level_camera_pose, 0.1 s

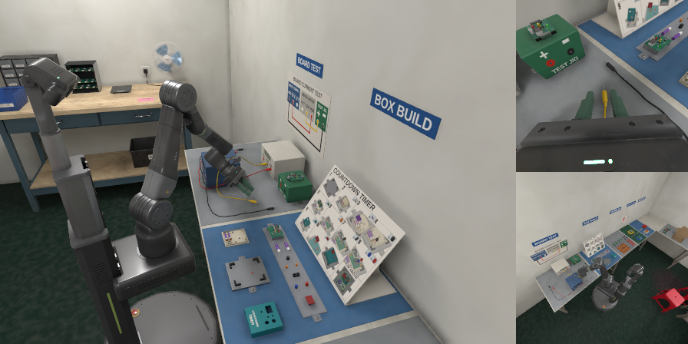R -27 808 1220, 72 64 -26, -34 0 -94, 30. Base. Camera 1715, 1 50 87, 100 -1 0
R493702555572564474466500406030 B500500500

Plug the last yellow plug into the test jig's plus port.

R493703555
